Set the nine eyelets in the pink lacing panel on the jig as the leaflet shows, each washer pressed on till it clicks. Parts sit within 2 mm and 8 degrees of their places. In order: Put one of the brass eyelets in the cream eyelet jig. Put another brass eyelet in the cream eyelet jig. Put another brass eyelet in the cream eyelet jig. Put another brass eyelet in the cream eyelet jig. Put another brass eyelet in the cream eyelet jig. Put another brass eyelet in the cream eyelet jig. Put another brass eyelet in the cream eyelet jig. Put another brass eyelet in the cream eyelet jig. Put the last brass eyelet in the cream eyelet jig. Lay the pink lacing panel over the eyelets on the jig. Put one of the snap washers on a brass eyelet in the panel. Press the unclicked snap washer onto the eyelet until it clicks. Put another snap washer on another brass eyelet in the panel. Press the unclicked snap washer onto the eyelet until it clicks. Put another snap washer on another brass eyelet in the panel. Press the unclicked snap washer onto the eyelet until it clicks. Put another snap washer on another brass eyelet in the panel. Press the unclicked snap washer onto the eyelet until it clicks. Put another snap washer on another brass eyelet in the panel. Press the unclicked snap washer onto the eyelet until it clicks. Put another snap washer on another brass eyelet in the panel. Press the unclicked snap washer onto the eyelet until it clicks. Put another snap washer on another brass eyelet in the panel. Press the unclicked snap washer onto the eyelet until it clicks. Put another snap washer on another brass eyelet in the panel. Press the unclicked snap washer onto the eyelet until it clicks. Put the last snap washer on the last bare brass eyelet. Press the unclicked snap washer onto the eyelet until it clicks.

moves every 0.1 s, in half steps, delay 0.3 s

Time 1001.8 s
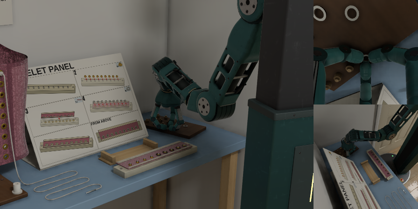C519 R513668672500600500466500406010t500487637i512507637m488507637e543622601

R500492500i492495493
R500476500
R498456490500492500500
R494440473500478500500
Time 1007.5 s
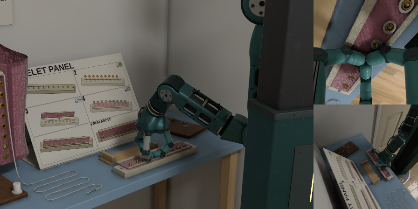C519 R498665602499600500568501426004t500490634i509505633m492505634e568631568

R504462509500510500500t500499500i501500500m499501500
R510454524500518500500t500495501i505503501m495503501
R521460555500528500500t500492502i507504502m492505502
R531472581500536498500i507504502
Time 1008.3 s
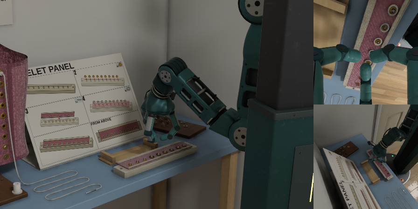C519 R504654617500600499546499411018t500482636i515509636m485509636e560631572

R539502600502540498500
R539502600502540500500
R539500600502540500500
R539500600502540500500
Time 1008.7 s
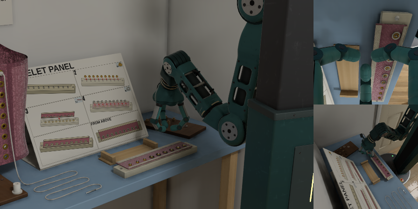C519 R512654637500600499519499402019t500482637i516509636m485509637e555630579

R539500600502540500500
R539502598502538500500
R538508596502538498500
R537520590502538498500
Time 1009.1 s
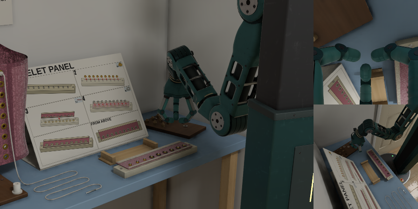C519 R520654658499600499491499400019t500482637i516509636m485509637e550627591

R528532569502534500500
R518540543502526500500
R506534519502514500500
R501522506502506500500
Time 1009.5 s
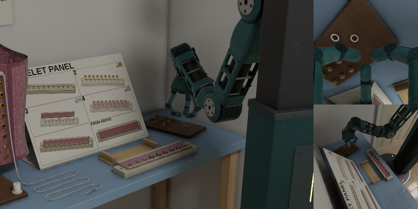C519 R527658676500600499465499406019t500482637i516509636m485509637e548622603

R498512498
hold
hold
hold
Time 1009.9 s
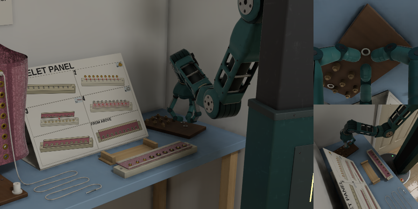C519 R528663678500600500459500409019t500482637i516509636m485509637e548621604

R500508502
R500518502
R502520502
R502518500
R500510500
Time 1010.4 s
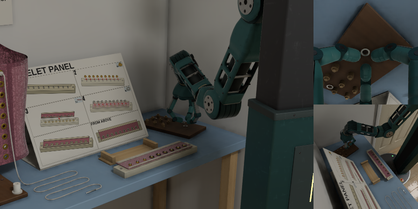C519 R528664679500600500459500409019t500482637i516509636m485509637e548622604

hold
hold
Rt500503500i498499500m502499500
Rt500506500i496498500m504497500
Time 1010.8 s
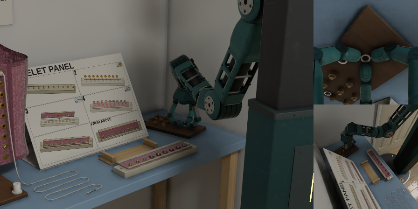C519 R528667679500600500459500409019t500482637i516509636m485509637e548622604

hold
Rt500505500i496498500m504497500
Rt500504500i496498500m505497500
Rt500504500i496498500
Rt500500499i496498500m500500499
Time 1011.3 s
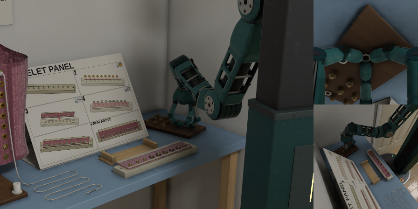C519 R528667679500600500459500409011t500487637i513507636m488507637e548622604

Rt500499499i496498500
Rt500498500i496498500
Rt500500501i500500499m501500500
Rt500503499i498499498m504498498
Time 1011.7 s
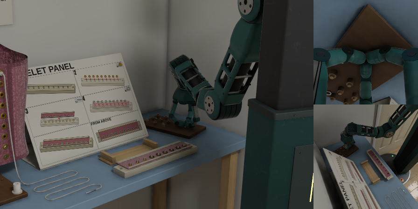C519 R528667679500600500459500409003t500490636i508505636m491505636e548622604

Rt500502500i498499500m501499500
R500496500t500505500i497498501m504498501
R500480500500498500500t500505500
R497462497500496500500m504498500
R488444476500484500500t500503498i496498498m503498498
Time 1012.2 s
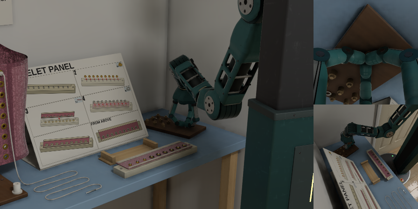C519 R528667679500600500459500409001t500491637i506503637m491505636e548622604

R478440448500470500500t500504497i495497496m504497496
R467456419500462500500
R457478403500460500500
R454492398498460500500t500504497
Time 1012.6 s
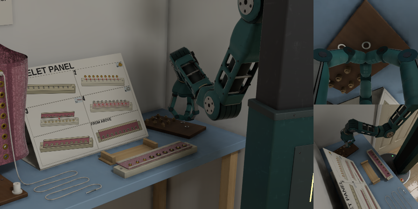C519 R526657674500600500469500405000t500492638i506504638m492504638e548623601

R454498396498460500500t500503497
R456502395498460500500
R455502393498460500500
R454502396498460500500
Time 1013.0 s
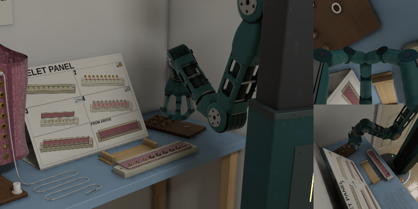C519 R517654653500600501497501400000t500492638i506504638m492505638e550628588

R454502396498458500500i496498497
R454502396498460500500
R454500398498460500500t500503497
R454502398498460500500
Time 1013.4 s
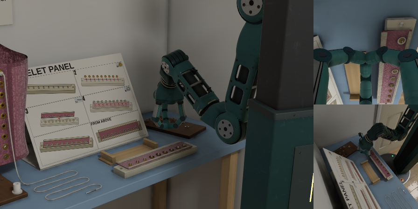C519 R508654632500600501526501403000t500492638i506504638m492505637e555630577

R454504396498460500500
R457508403498462500500t500502498
R462514414498466500500
R474522440498474500500
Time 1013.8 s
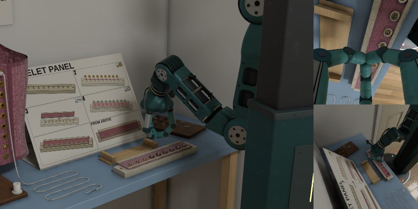C519 R499654610500600501552501415000t500492637i506504637m492505637e559631571

R484526467498484500500
R493522487
R497514497498498500500i497498497
hold
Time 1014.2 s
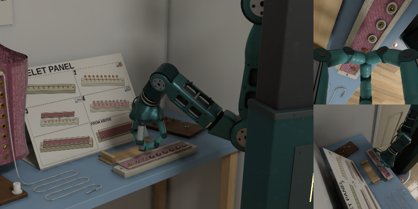C519 R493658597500600501567500426000t500492637i506504637m492505637e562631570

hold
hold
R505484511500508500500t500501498i498499498m503498498
R512470526500518500500t500495499i503502499m499501499
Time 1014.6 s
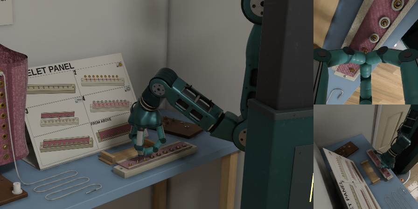C519 R493660597500600500568500427000t500492637i506504637m492505637e562631569

R524470552500528500500t500490500i509505499m494504499
R535480574500534500500t500489500i511506500m492505500
R540488587500536500500m493504500
R541494591500538500500i504502500
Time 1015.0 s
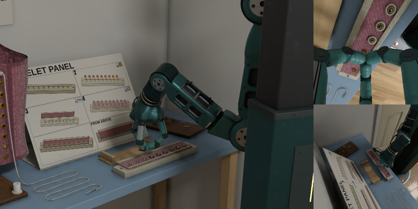C519 R495655602500600500559500419006t500487636i509505636m491505636e560631570

R541500591500538500500t500500499
R543500591502538498500t500501500
R541500591502538498500
R542500593502540500500
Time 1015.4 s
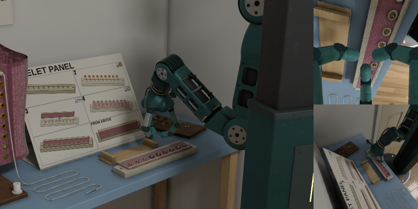C519 R504654621499600499536499407022t500480636i517510636m484509636e557630573

R542500593502540500500t500501500i499500500
R543500591502538500500
R543500591502538498500
R541500591502538498500
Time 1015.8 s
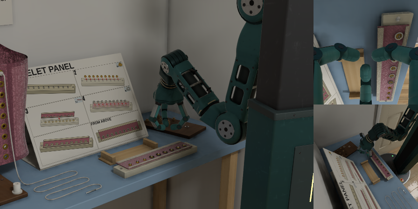C519 R512654640499600499509499400021t500481637i517510636m484509636e553629581

R541500591502538500500
R541502591502538500500
R540512587502538500500
R537522582502538500500
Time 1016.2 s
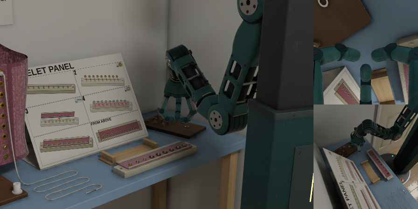C519 R521654658500600499481499402020t500482636i516509636m484509636e549626592

R528534559502532500500
R517540537502524500500
R507534515502512498500
R501522504502506500500
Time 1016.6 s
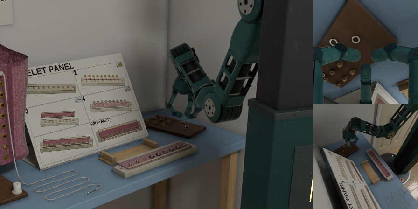C519 R528658675499600499457499410020t500482636i516509636m484509636e548622603

hold
hold
R500500500
hold
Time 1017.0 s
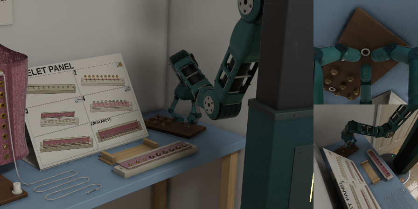C519 R529663677500600500451500413020t500482636i516509636m484509636e548622603

R500502500
R500510500
R500518500
R500520500
R500518502
hold
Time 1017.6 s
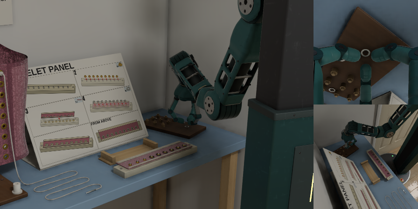C519 R529665677500600500451500413020t500482636i516509636m484509636e548622603

R500504500
hold
Rt500505500i496498500m504498500
hold
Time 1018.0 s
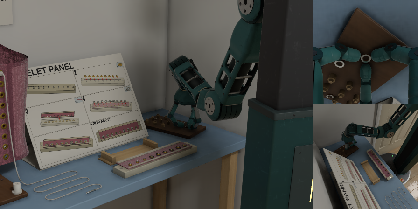C519 R529668677500600500451500413020t500482636i516509636m484509636e548622603

Rt500505500i496498500m504498500
Rt500504500i496498500m504498500
Rt500504500i496498500m504498500
Rt500500499i499500500m501500500
Rt500502498i497498497m504498497
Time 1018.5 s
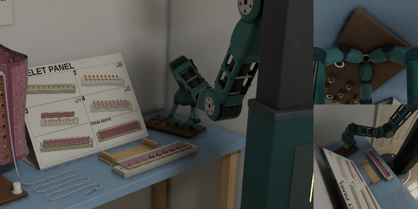C519 R529668677500600500451500413011t500487636i512507636m488507636e548622603

Rt500504496i494496494m506496494
Rt500505496i492495494m508495494
hold
R500490500
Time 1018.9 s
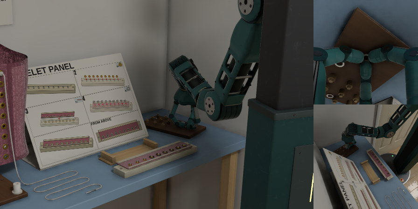C519 R529668677500600500451500413010t500487637i512507637m488507637e548622603

R500474500
R496454491500492500500
R487438470500478500500
R475442446500466500500
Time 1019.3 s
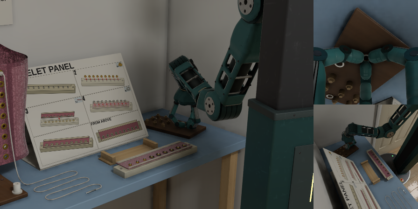C519 R529666677500600500451500413010t500487636i512507636m488507637e548622603

R467462426500462500500
R460482415498460498500
R459494411498462498500
R457498409498462500500
